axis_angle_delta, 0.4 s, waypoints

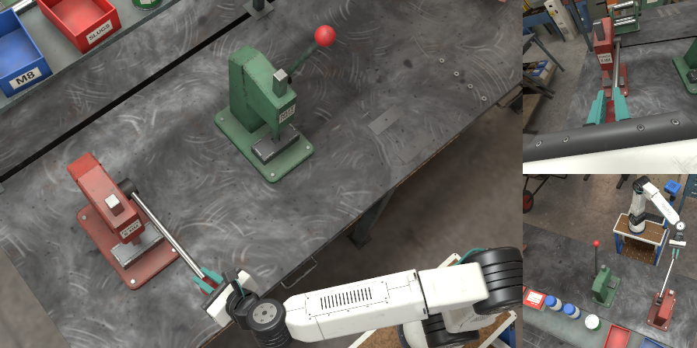R 655 398 378, 84 14 -53, 17 -99 0, 15. Camera 336 521 1694, 30 -26 -92, -64 -77 1

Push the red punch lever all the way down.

position: -0.6 0.0 -4.2; rotation: -0.36 0.93 -0.11 0.2; gripper: 1.4
